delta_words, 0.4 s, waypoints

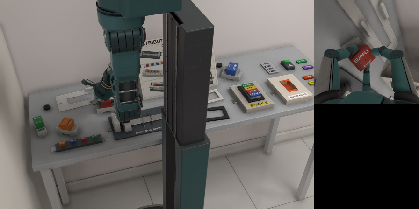R -264 1100 1377, -12 84 53, 75 -27 60, 43, tips 0 -33 152, 19 11 149, -29 17 152. Base. Camera 1159, -1 64 77, 100 2 0

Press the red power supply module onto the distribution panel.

R up 14 close 15t500509498i499500500m511494497 B500500500
